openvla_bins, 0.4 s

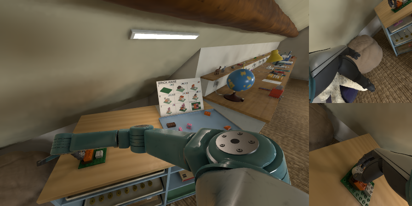R -385 271 563, 0 86 51, -45 -45 77, 23, tips 14 28 124, 24 66 125, 6 67 125. L -501 451 -30, 0 86 51, 62 40 -67, 96, tips 15 12 123, 21 -106 124, 4 -106 125. Base. Head -55 30. Camera 567, 0 -86 -51

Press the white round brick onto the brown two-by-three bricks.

128 122 125 128 128 128 77 126 112 132 129 137 130 128 137 131 128 128 128 128 128 128 255 128 128 128 128 128 128 128 128 128 128 128 128 128 128
